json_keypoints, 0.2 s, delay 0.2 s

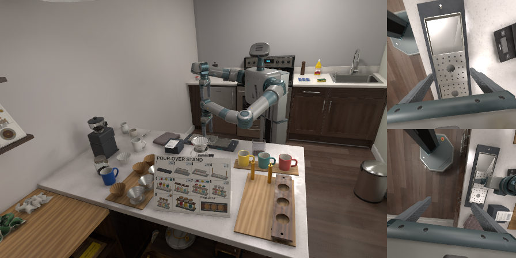R 510 -118 313, 0 0 -100, 75 67 0, 128. L 606 79 83, 1 0 -100, 75 66 0, 117. Base. Camera 1238 1510 923, -30 -84 -45, -92 38 -10
{"right": {"points": [509.9, -117.7, 432.7, 454.8, -166.9, 312.6, 565.2, -68.3, 312.8]}, "left": {"points": [605.3, 79.2, 202.9, 657.7, 124.5, 83.3, 555.0, 33.2, 82.6]}, "base": [0.0, 0.0, 0.000]}

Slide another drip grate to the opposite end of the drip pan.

{"right": {"points": [510.5, -118.8, 432.3, 455.4, -168.1, 312.3, 565.8, -69.6, 312.3]}, "left": {"points": [598.0, 87.6, 203.2, 649.3, 133.4, 83.2, 546.5, 42.1, 83.2]}, "base": [-0.1, 0.0, 0.000]}
